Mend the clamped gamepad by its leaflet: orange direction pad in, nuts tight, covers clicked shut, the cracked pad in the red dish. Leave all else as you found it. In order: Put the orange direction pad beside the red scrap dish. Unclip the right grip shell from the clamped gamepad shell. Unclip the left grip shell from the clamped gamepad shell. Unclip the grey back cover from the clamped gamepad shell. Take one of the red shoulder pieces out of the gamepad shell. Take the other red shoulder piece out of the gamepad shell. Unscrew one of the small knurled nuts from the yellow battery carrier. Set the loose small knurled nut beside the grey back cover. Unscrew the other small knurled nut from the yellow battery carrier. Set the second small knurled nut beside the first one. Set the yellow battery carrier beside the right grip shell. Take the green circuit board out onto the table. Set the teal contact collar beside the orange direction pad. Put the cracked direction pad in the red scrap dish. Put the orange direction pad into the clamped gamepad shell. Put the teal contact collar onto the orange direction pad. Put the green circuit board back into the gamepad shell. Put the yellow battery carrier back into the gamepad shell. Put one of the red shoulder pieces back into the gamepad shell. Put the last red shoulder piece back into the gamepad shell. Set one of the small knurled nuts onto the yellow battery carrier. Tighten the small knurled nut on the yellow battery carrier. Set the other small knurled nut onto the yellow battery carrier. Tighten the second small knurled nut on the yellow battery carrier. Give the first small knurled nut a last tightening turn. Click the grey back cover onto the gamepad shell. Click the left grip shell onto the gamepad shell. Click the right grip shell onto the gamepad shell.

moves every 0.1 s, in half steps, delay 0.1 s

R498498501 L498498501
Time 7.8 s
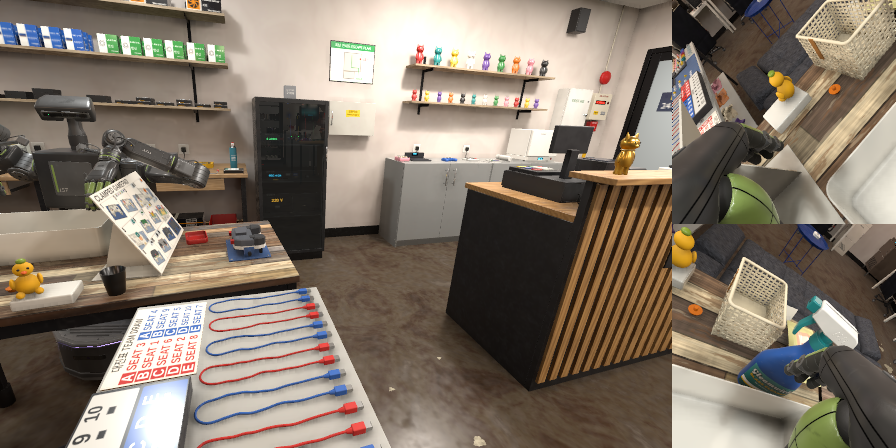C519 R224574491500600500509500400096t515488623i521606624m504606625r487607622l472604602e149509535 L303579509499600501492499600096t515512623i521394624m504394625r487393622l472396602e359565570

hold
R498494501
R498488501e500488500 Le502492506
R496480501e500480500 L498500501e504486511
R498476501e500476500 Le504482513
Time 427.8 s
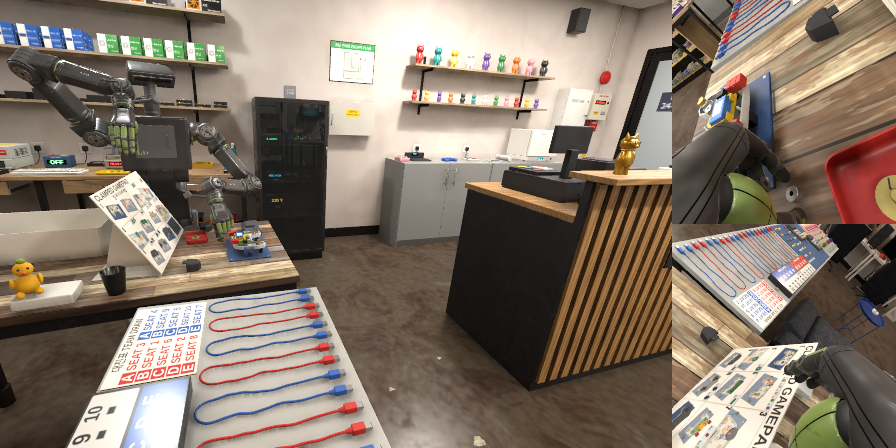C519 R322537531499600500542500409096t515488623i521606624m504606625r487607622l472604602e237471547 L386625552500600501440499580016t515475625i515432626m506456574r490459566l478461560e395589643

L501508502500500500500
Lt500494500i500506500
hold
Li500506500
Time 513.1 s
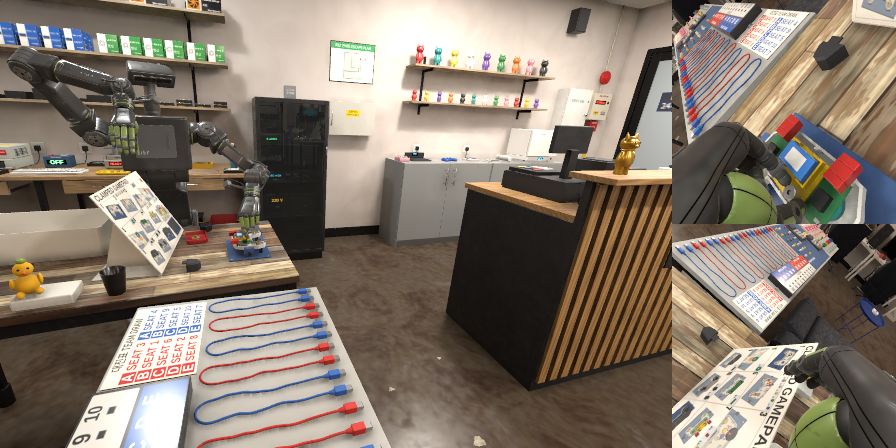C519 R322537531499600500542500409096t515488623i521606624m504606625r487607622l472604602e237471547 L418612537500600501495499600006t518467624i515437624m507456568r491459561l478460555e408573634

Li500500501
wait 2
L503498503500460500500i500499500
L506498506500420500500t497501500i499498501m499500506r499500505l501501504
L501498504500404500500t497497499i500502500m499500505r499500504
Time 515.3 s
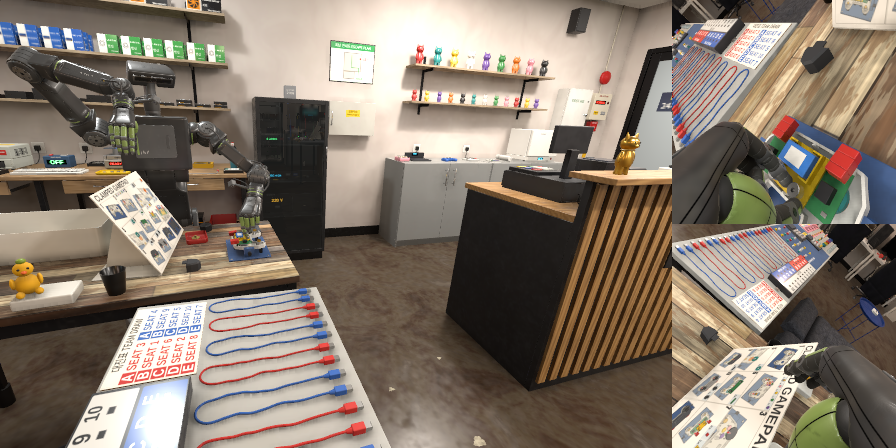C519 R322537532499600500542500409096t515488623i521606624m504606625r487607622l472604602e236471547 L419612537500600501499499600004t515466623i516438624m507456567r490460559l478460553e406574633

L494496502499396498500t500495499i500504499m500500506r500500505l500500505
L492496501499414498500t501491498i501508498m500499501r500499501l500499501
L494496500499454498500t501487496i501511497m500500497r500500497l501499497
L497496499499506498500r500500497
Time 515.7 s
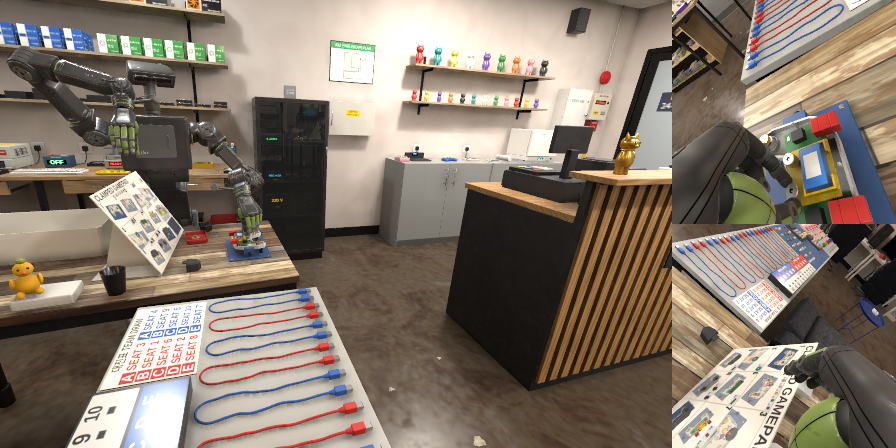C519 R322537531499600500542501409096t515488623i521606624m504606625r487607622l472604602e237471547 L419612538499600502435498576002t514465623i516440624m507457572r490460563l478460558e400581630

L499496498499558498500t503488496i502510497m500500497r500500497l501499498
L499496498500588500500t504487496i502511497m500500497l500499498
L497498499500596500500m500500497r500499497l500500498
L495498497500598500500t501486495m500500497l500500498
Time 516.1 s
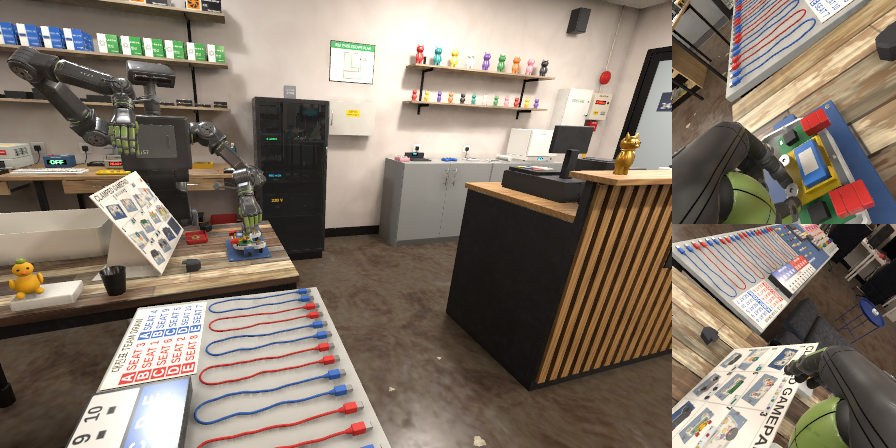C519 R322537532499600500542500409096t515488623i521606624m504606625r487607622l472604602e237471547 L419612538500600502462498593001t516464624i516441624m507456567r490459560l479459554e404578633

L495498497501598502500i502511496m500500497r499499498l500499498
L493498498501588502500t499491497i501508497m500500499l500499499
L491498499501552502500t499498500i500502500m500500501r500500501l500500501
L492498501501508502500t501503501i500498501m500500502
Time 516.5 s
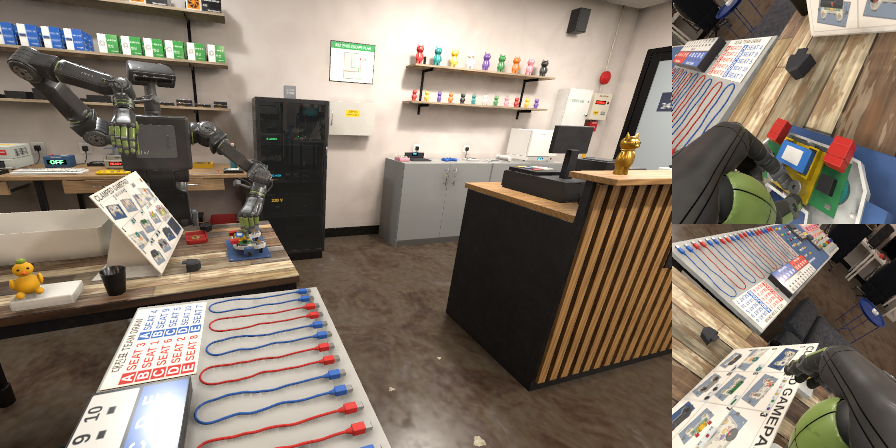C519 R322537531499600500542501409096t515488623i521606624m504606625r487607622l472604602e237471547 L420612537501600501529499596000t516461623i516442624m507456564r490459557l478459552e408571629

L494498506500458500500t502506501i500495501
L496498508500420500500e484536535
L496498508500404500500
L498498507500400500500t501500500i499501500m500500502r500501501l500501501
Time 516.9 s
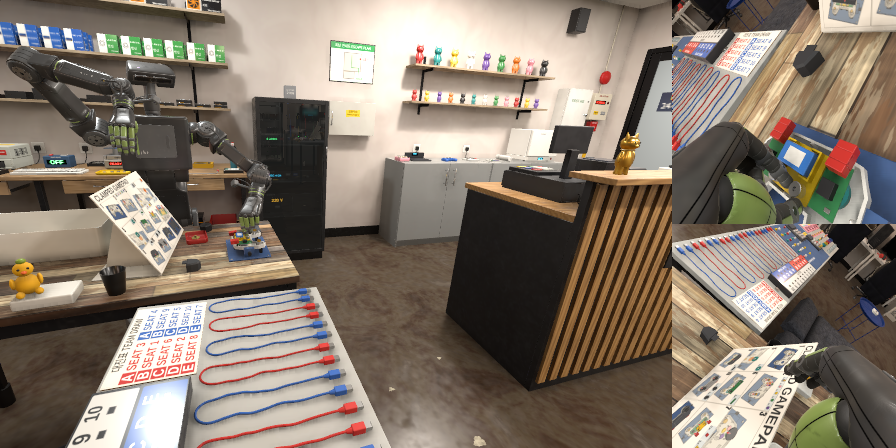C519 R322537531499600500542500409096t515488623i521606624m504606625r487607622l472604602e237471547 L420612537500600501507499600004t516466624i516439625m507456566r490459558l478459553e407573632

L495498504499398498500t499500500m500501503r500501503l500500502
L490498501499402498500t499499501i500502501m499500508r500501507l501502506
L492496501499436498500t499497500i500502500m499500506
L496496499500480500500t500491498i501507498m500499502r500499502l501501502
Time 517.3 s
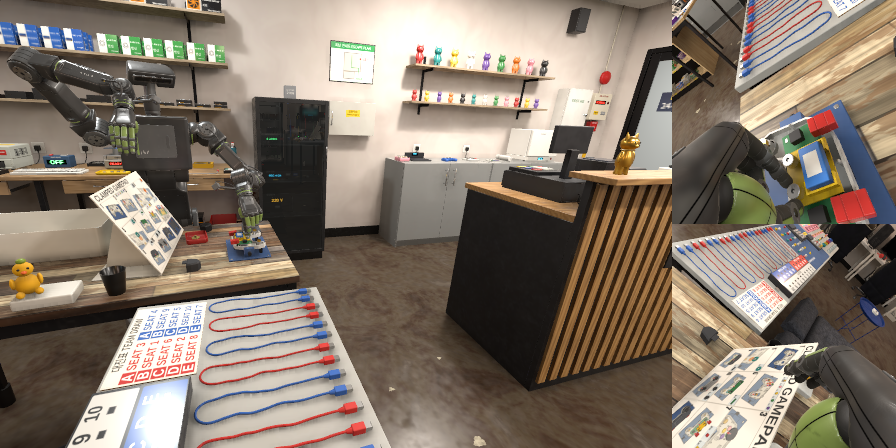C519 R322537531499600500542501409096t515488623i521606624m504606625r487607622l472604602e237471547 L419612538499600501439499579004t516467624i516439625m507457570r491460562l478460555e400581631

L498498501502534499500t501488496i502511496m500500497r500500497l500500498
L498498501502576499500t501495499i501504499l501500497
L498498501500596500500t501496499i501503499m500500497r500500497
L497498499501598502500t499495499i500504499m500500497r499499498l500499498
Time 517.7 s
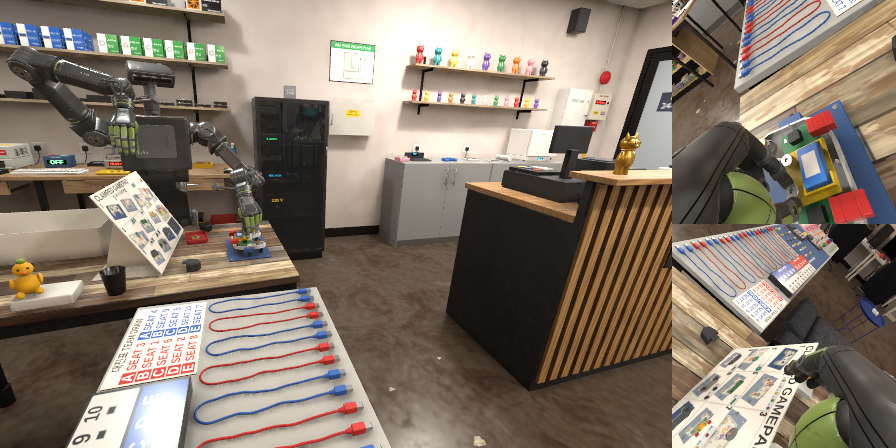C519 R322537531499600500542500409096t515488623i521606624m504606625r487607622l472604602e237471547 L419612538500600502454498589002t516465624i516441625m506457571r491460562l479461556e402579632

L497500499500596500500m500500497r499499498
L496500499500596500500i501506498
L496498499500572500500t500498499i500502499m500500499
L496498499t501501500i500499500m500500502r501500501l501501501
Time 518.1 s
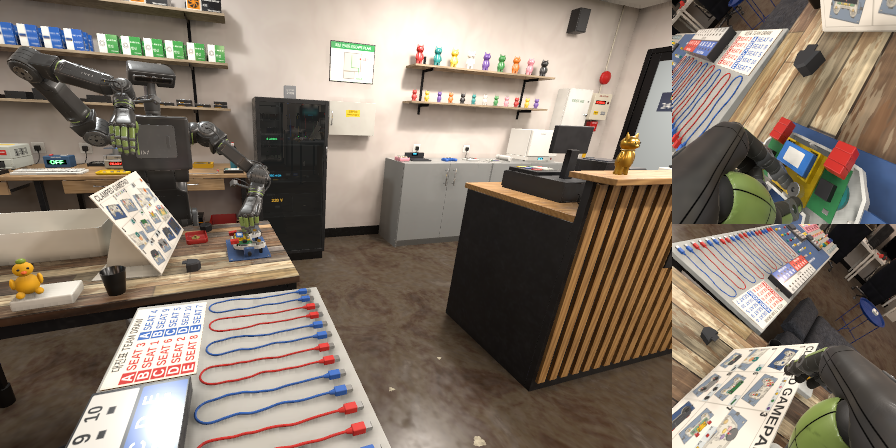C519 R322537531499600500542500409096t515488623i521606624m504606625r487607622l472604602e237471547 L419612537501600501523499597000t516464624i516441625m506456567r490459560l479460555e408572630

L497498503501482502500t501504500i500496500m500500502
L497498505501436502500t501505500i499494500e494522532
L498498507500410500500t501504500e481538532
L498498507499402498500
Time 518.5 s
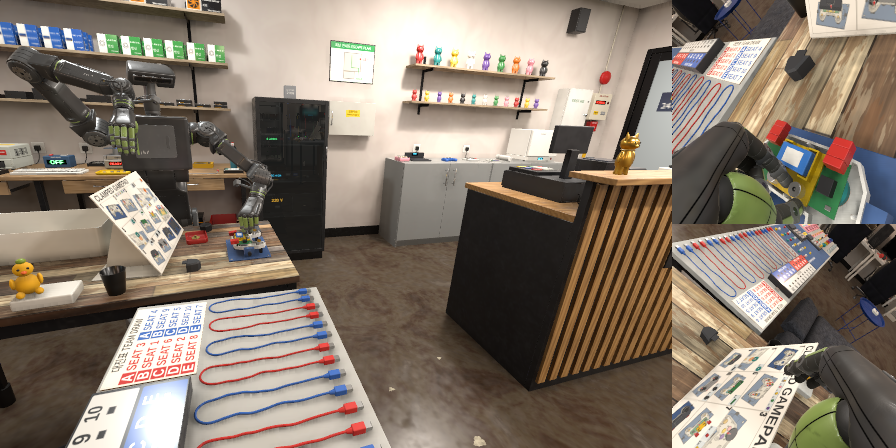C519 R322537531499600500542500409096t515488623i521606624m504606625r487607622l472604602e237471547 L420612537500600502515499599005t516467624i516439625m507456569r491459561l479461555e407572631

L497498503499400498500t499498500i500499500m500500505r499500505l500500504
L494498500499398498500t499493498i501505499m500500504r499500504l500500503
L491496499499418498500t500488497i502510498m500500499r499499499l500499499
L494496500499458498500t501486496i502513497r500500497l501500497
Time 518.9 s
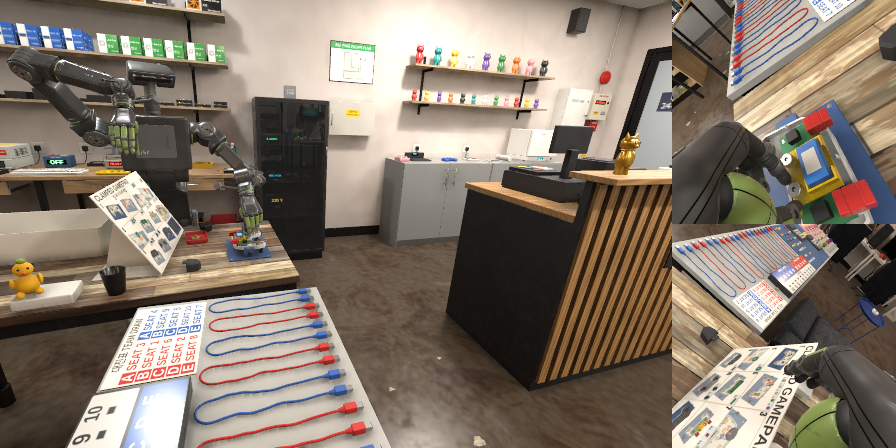C519 R322537531499600500542500409096t515488623i521606624m504606625r487607622l472604602e237471547 L419612538499600502445498583006t516467624i516436624m507457573r490460564l479461558e401581632

L496496499500508500500i501510497r500500497l501500497
L497496499502558499500t502488496i501510497m500500497r500500497l500500498
L497498499502590499500t503488496m500500497l500500498
L497498497500600500500t502487496m500500497r500499497l500500498
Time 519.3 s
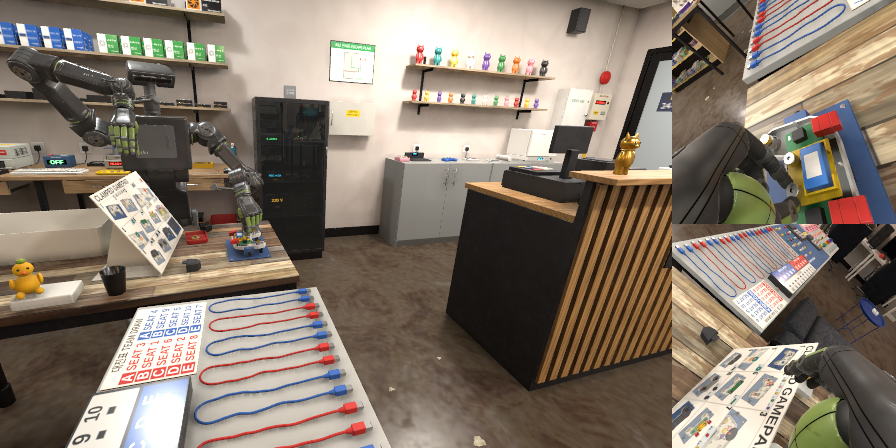C519 R322537531499600500542500409096t515488623i521606624m504606625r487607622l472604602e237471547 L419612538500600502445498584000t515464623i516441624m507457569r490459561l479461555e401581632

L495498497501598502500t500488496i502512496m500500497r500499497l500499498
L495498497501596502500t500488496m500500497
L493498498499586503500t500492497i501508497m500500498
L491496499499552503500t500498499i500502499m500500501r500500501l500501501
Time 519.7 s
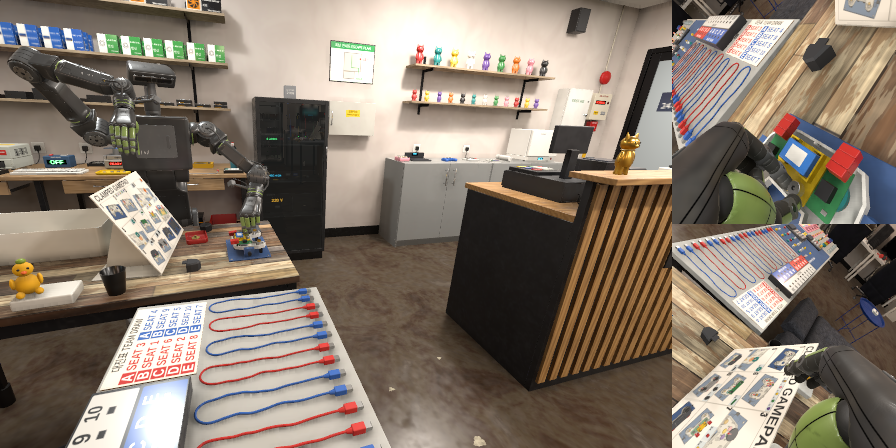C519 R322537531499600500542500409096t515488623i521606624m504606625r487607622l472604602e237471547 L420612537501600502515498599000t516462623i516441624m507456565r490458557l479460552e407573631

L492496501501508502500t502504501i500497501l500501501
L493498504502458499500t502505501i500495501m500500502
L496498508502420499500e486532532
L498498507500404500500
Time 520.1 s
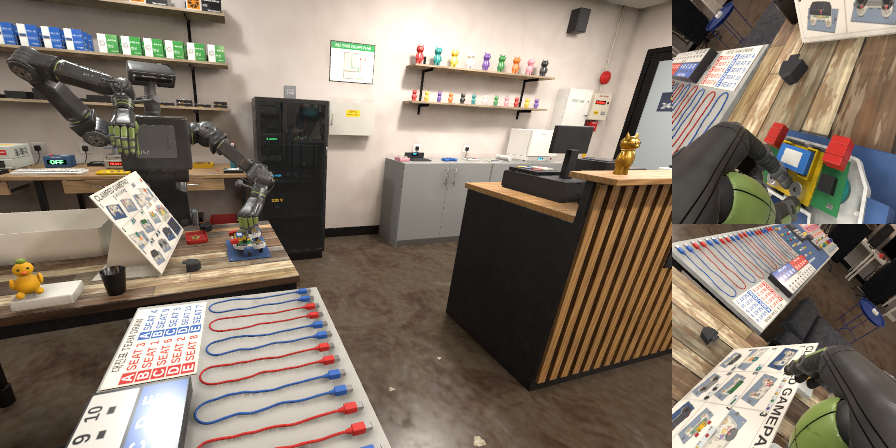C519 R322537531499600500542500409096t515488623i521606624m504606625r487607622l472604602e236471547 L420612536500600501523499597001t514464623i516440625m507456566r490458558l478461553e408572630

L497498505498400501500t500503501i499497501m499500508r500501508l501500506e471542508
L495498504499398498500t500498500i500502500m499500507r500501507
L492498501499402498500t500492498i501508498m500500503r500500503l501500502
L494496500499436498500t501487496i502513496m500500497r500500497l500500497
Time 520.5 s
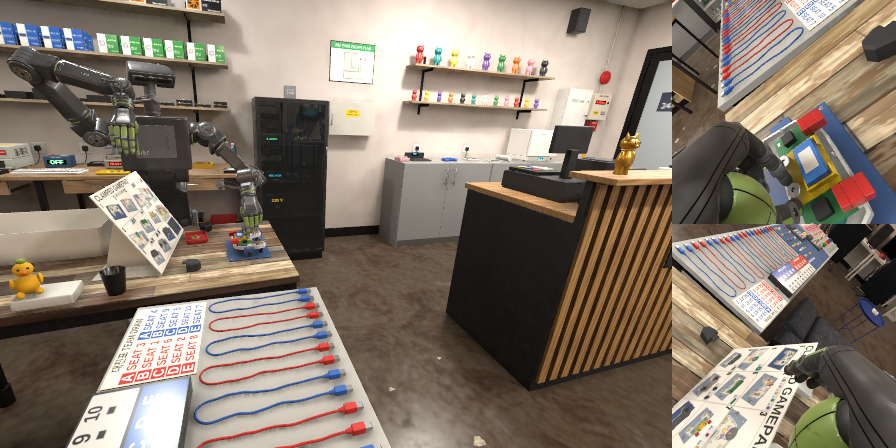C519 R322537531499600500542501409096t515488623i521606624m504606625r487607622l472604602e237471547 L419612538499600501454498589005t516467624i516437625m506457572r490460564l479461558e402580632

L496496499499480498500t501486496i501512496r500500497l501500497
L496496499502534499500t503487496m500500497r500500497l501499498
L497496499502572499500t503486496m500500497r500500497l501499498
L497496499500558500500m500500497
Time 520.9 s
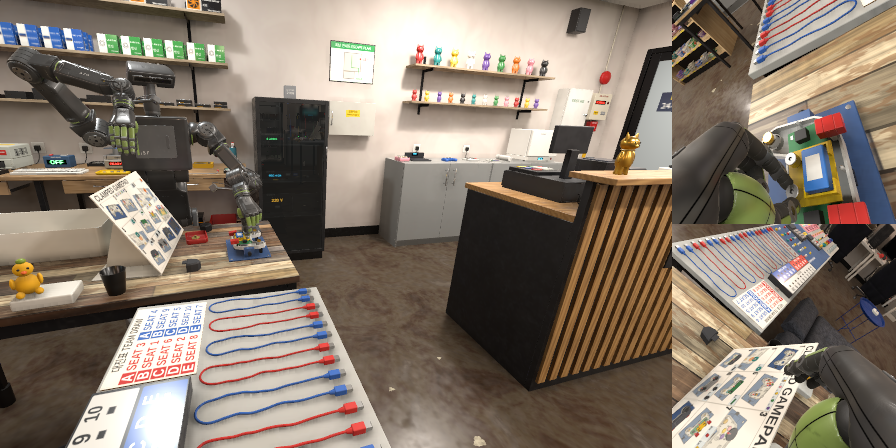C519 R322537531499600500542501409096t515488623i521606624m504606625r487607622l472604602e237471547 L419612538499600502439498580000t514464623i516441624m506457569r490459561l479461555e399582630

L496496499498524501500i502511496m500500497r500500497l500500498
Lt501489496i502509497m500500497l500500498
Lt501487495i502511496r499499498
L496496499500504500500m500499498l500499499
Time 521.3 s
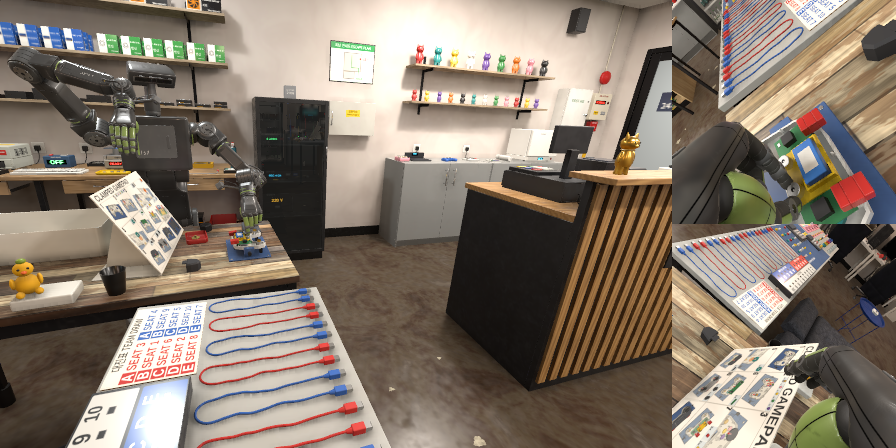C519 R322537531499600500542500409096t515488623i521606624m504606625r487607622l472604602e237471547 L419612538500600501462499593000t515464624i516441624m506456565r491459558l479460553e403579633

L496498499500536500500r499499499
L495498497501574502500m500499499r500499499
L495498497501592502500i502512496m500499499l500499499
L493498498500596500500t502489496i502511496r500499499
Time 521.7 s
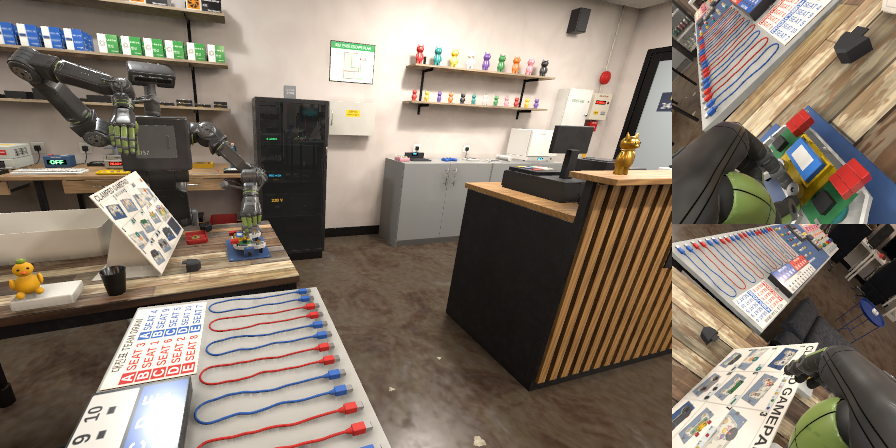C519 R322537531499600500542500409096t515488623i521606624m504606625r487607622l472604602e237471547 L419612537500600502489498599000t515463623i516441624m507455563r490458557l479459552e405576633

L493496498500570500500t500495499i501505499
Lt499501500i500499500m500501501r500501500l500501501
L492498503501478502500t500505501i500496501r500501501
L496498506501432502500i499496500
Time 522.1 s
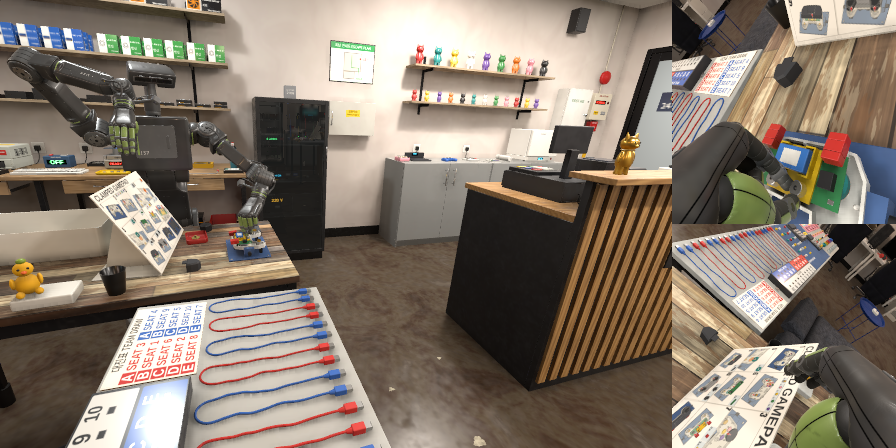C519 R322537531499600500542501409096t515488623i521606624m504606625r487607622l472604602e236471547 L420612536500600500536499593000t514462623i516442624m507455563r490458556l478458551e407571628

L499500509500408500500t501502500i500497500e488528534
L498498507500402500500i500500499
L495498504500400500500i500502500m500501503r500500502l501501502
L494498500499398498500t500501501i499501501m500502504l501501504
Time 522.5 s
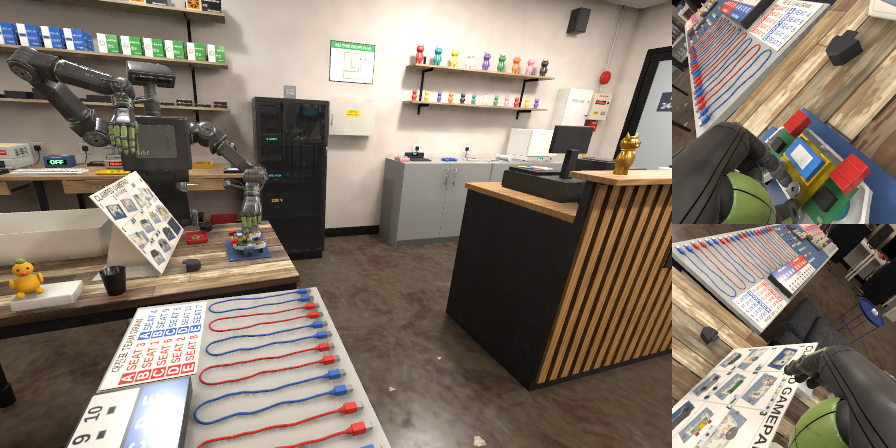C519 R322537532499600500542500409096t515488623i521606624m504606625r487607622l472604602e237471547 L419612538499600501478499598004t515466623i516438624m507456564r490459557l478459552e405576634

L492498501499420498500t500500501m500500510r500501508l501501507
L494496500501460497500t501500500i500498500r500501507
L498496501502512499500t501491498i501506498m500499504r500500504l500500503
L498498501502562499500t502486496i502512496m500500497r500499498l500500498
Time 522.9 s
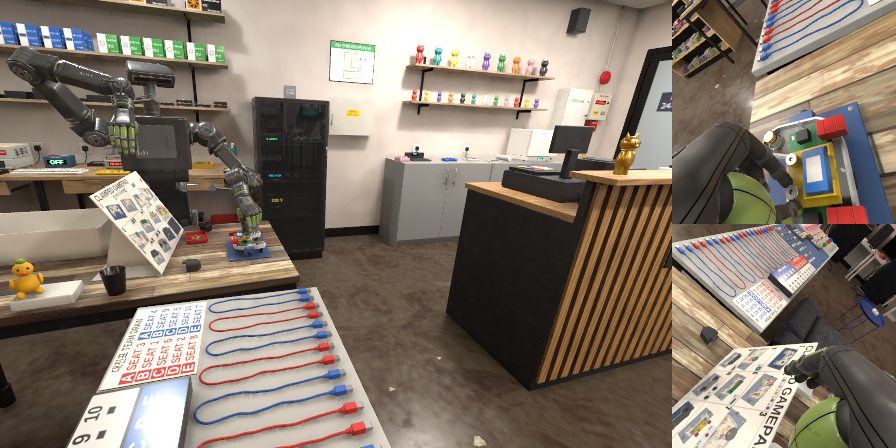C519 R322537531499600500542501409096t515488623i521606624m504606625r487607622l472604602e237471547 L418612538499600501431499572004t514467624i515439625m507457572r490460564l479461558e399582629

L501498502500590500500t501491498i501508498m500500497r500500497
L500498500500598500500t501491498i501508498m500500497r500500497
L499498498500598500500t499489497i502511497m500500497r500500497l501499498
L499498498501598502500t497488496i502512496l501499498
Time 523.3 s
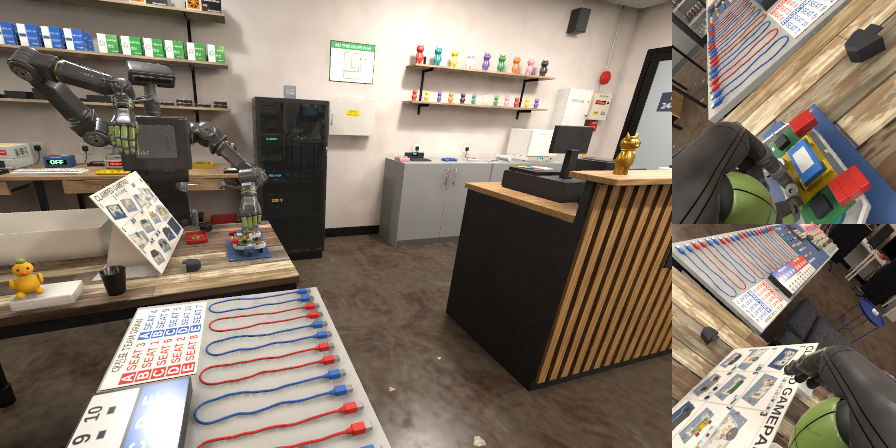C519 R322537532499600500542500409096t515488623i521606624m504606625r487607622l472604602e237471547 L419612537500600502481498598002t518464624i516440625m507456570r490460562l479461556e405576634

L497498497499584503500t498493498i501507498
L494498500498548501500t501500500i500501500m500500501r500500501l500501501
L494498502500502500500t504504501i500497501m500500502r500500502
L496498506500452500500t504506500i500494500
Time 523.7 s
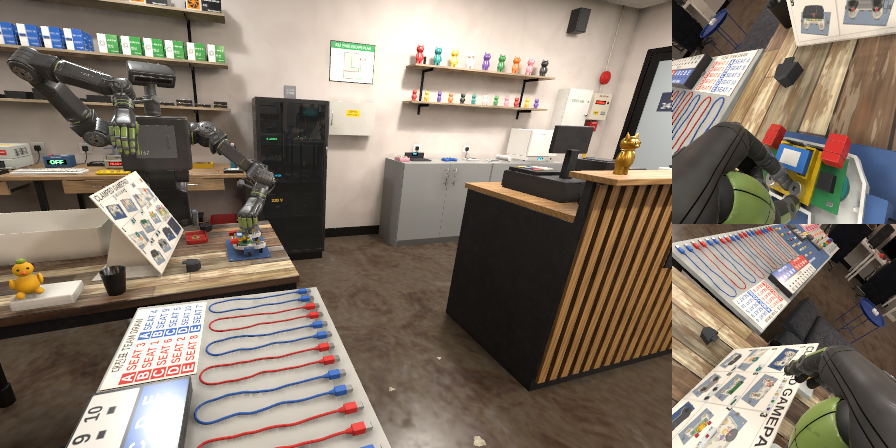C519 R322537531499600500542501409096t515488623i521606624m504606625r487607622l472604602e237471547 L420612536500600500536500593000t514462624i516442624m507457568r490459560l479460555e408571628

L498498507500418500500t503505500e486532534
L498498507500404500500i499496500
L497498505500400500500t497501501i499497501m499500505r500500504l500500504
L494498502499398498500t498495499i500503500m499500504r500500503l500500503
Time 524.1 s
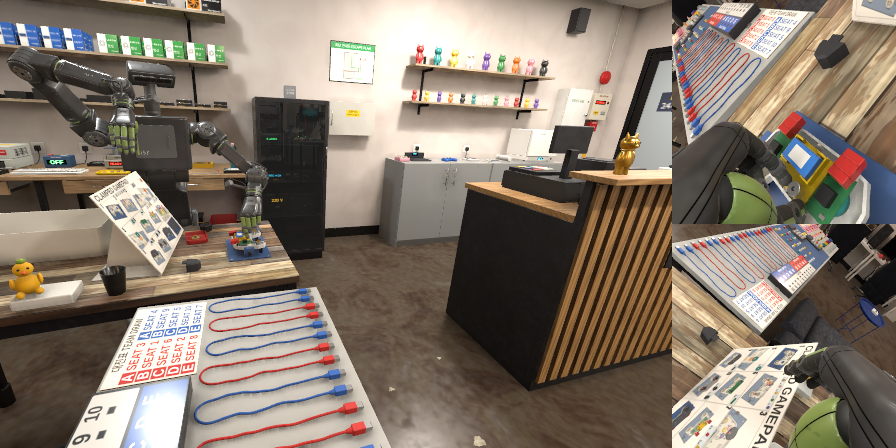C519 R322537532499600500542500409096t515488623i521606624m504606625r487607622l472604602e237471547 L419612538499600502487498599007t518468624i516437624m507456570r490459562l479461556e406576634

L491496499499404498500t499490497i501508498m500500499r499500500l500499500
L494496500499440498500t501485495i502513496r500500497l501500497
L496496499499488498500t501487496i501511496r500500497l501499497
L497496499501540497500t502487496m500500497r500500497l501499498
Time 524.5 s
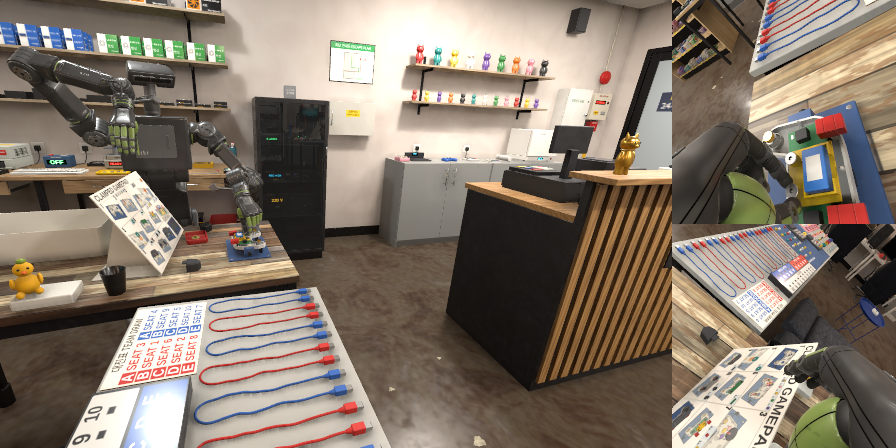C519 R322537531499600500542501409096t515488623i521606624m504606625r487607622l472604602e237471547 L419612538499600501431498573001t515464623i516441624m507457571r490459563l479460557e399582629

L497496499502580499500m500500497r500500497l500499498
L497496499500598500500i501510497m500500497l500500498
L497498497498598501500i502511497m500500497r500499497l500500498
L497498497500596500500t500490497i502509497m500500497l500499498
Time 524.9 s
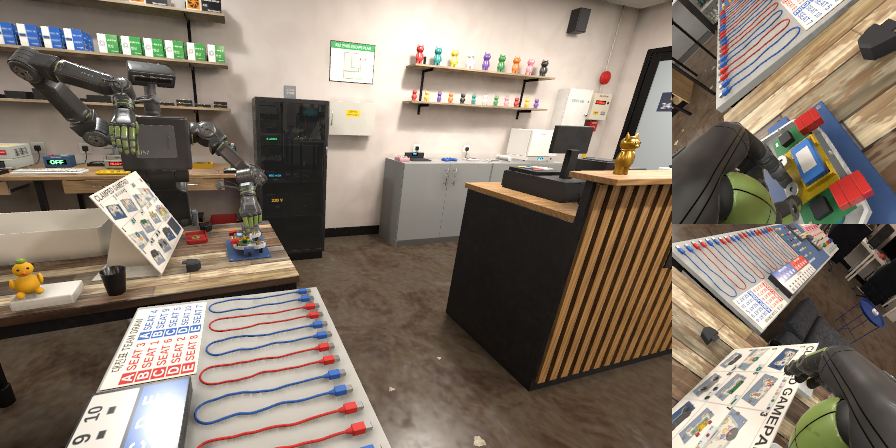C519 R322537532499600500542500409096t515488623i521606624m504606625r487607622l472604602e237471547 L419612538500600502473498596000t516464623i516440624m507456567r490459560l479460554e405577634

L493498498501594502500t500494498i501506498r500500498l500500498
L493496498501568502500t500497499i501502499m499500500r500501500l501500500
Lt499501500i500499500m500500502r500501501l500501501
L492496503t501503500i500497500
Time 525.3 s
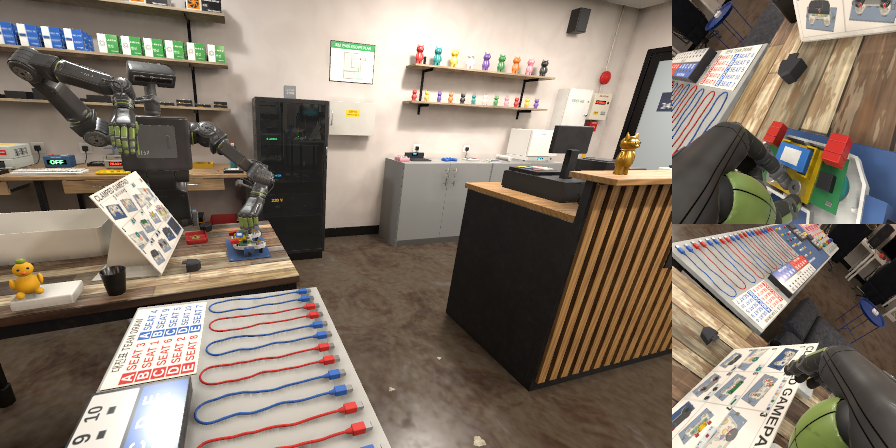C519 R322537531499600500542501409096t515488623i521606624m504606625r487607622l472604602e237471547 L420612537501600501534499594000t515462623i516441624m507456565r490459558l479459552e408571628

L493498504t501502500r500500501l500500501
hold
Li500499500
Lt500503501i499497501m499500506r500500505l500501505
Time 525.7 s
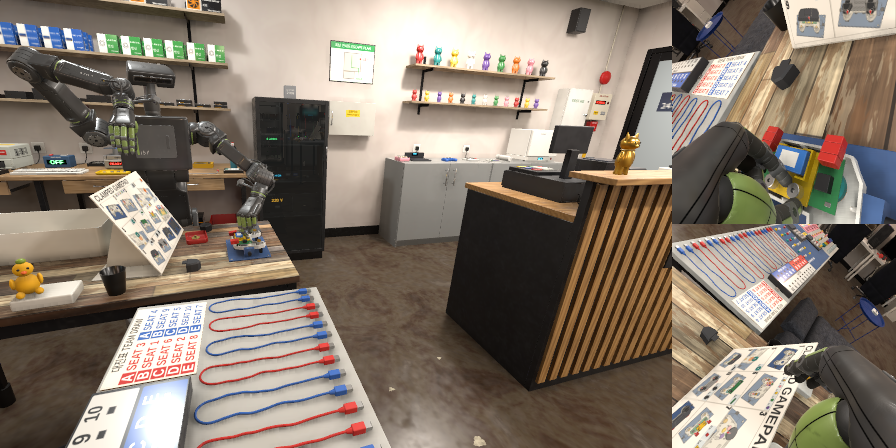C519 R322537531499600500542500409096t515488623i521606624m504606625r487607622l472604602e237471547 L419611537500600501536499593004t515466623i516438624m507456567r490460559l478460554e408571628

L500500500500476500500i499495502m499500508r500500507l500501506
L503500501498442501500t500499500i500500501m500500506r500500505l500501504
L502498506500422500500t500503500i500499501m500500502l500500502
L498500507500416500500t500501500m500500501r500500501
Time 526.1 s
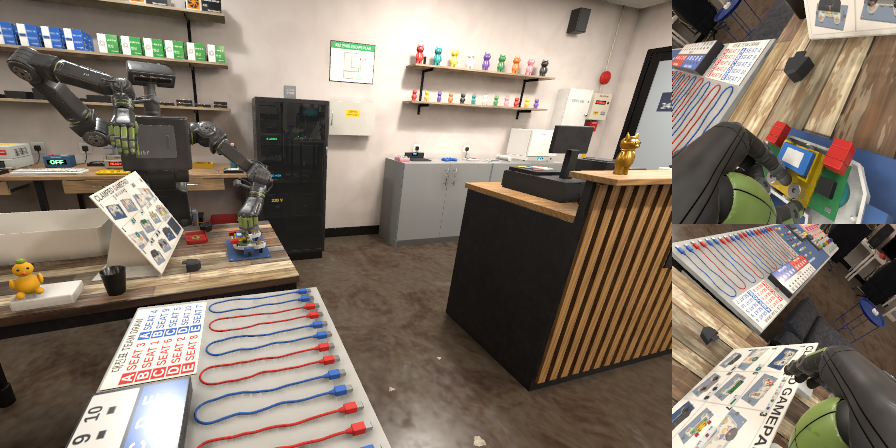C519 R322537531499600500542501409096t515488623i521606624m504606625r487607622l472604602e237471547 L420612537500600501517499599007t515468624i516436625m506457574r491460565l478461559e408572631

L495500504499416498500i499501500
L489500499499418498500t500499500l501500500
L489498498499442498500t500496500i500504500
hold
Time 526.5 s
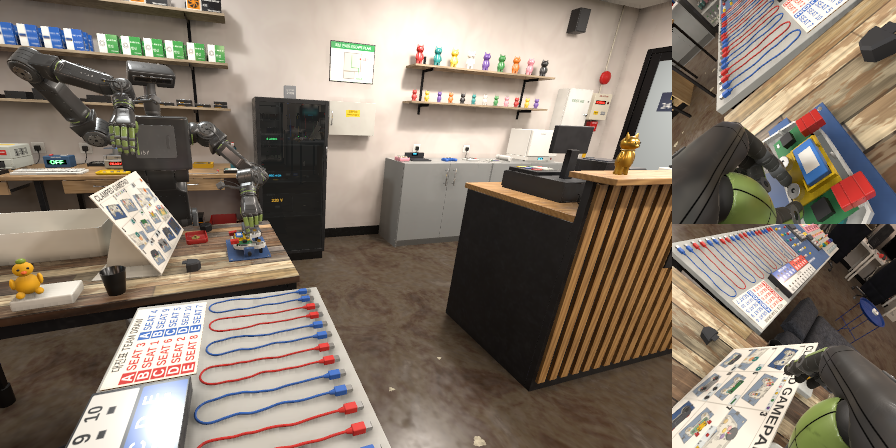C519 R322537531499600500542500409096t515488623i521606624m504606625r487607622l472604602e237471547 L419612537499600501457499590007t515469624i515438625m506457574r490460566l478461560e405577634

L496498501502508499500i501504500
L499500503502530499500t501494498i501506498m500500499
L499500503500542500500t502479492i503520491m500500497r499500498l500500498
L498500501501546502500t504467483i506532482r500500497
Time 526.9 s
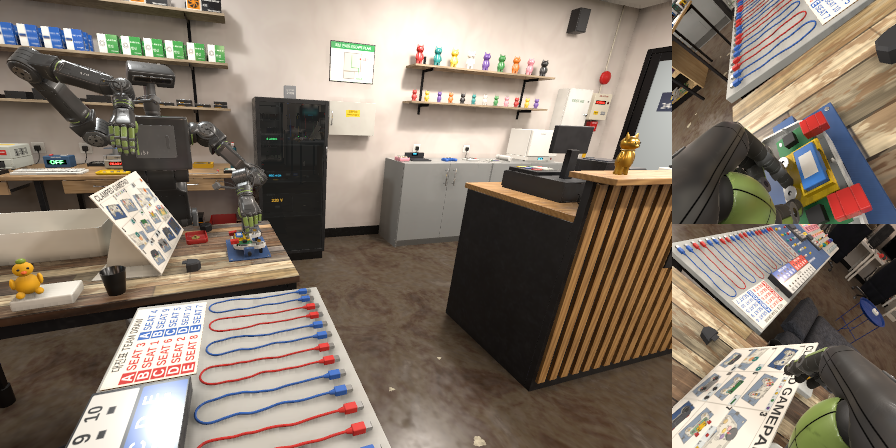C519 R322537531499600500542500409096t515488623i521606624m504606625r487607622l472604602e237471547 L418612537500600501457499590003t515466624i516440625m506457574r491460566l479461559e405577633

L498498501501546502500t504464481i508535479m500500497l501500497
L496498501500546500500t503467483i507532482m500500498r500500498l501500498
L496498499500532500500t500485494i503515494m500500499r499500500l500500499
L496498499500512500500t497500500i500501500m500500501r500500501l499500501
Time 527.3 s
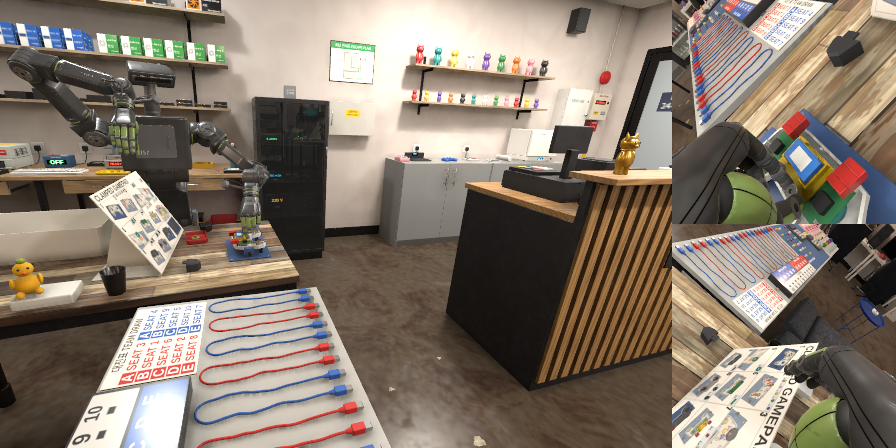C519 R322537531499600500542500409096t515488623i521606624m504606625r487607622l472604602e237471547 L419612537500600501489499599000t519464623i516442624m506456571r490460563l479461557e407573634

L499498503500482500500t496503500i499498500
L504498505500452500500t497499500i500501500r500500501
L501498504500436500500t498500500i500500499
L494498500499432498500t498500500i500499500m500500502r500500502l501500502
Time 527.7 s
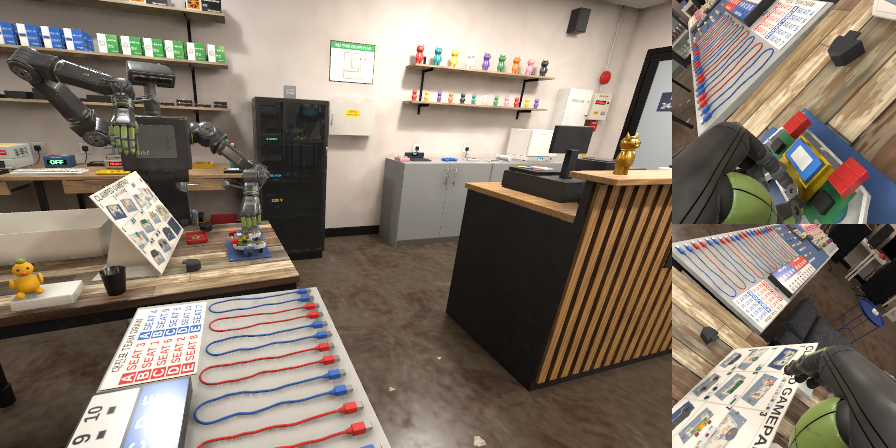C519 R322537531499600500542500409096t515488623i521606624m504606625r487607622l472604602e237471547 L419612537499600501479499598004t517467624i516440625m506456572r490460564l478461557e407574635

L491498499499452498500t500484495i502514495m500500501r500499500l501500501
Lt503470487i506528487m500500497r500499498l501499498
L498498501500510500500t506463480i508535480m500500497r500500497l501500497
L498498501500532500500m500500497r500500497
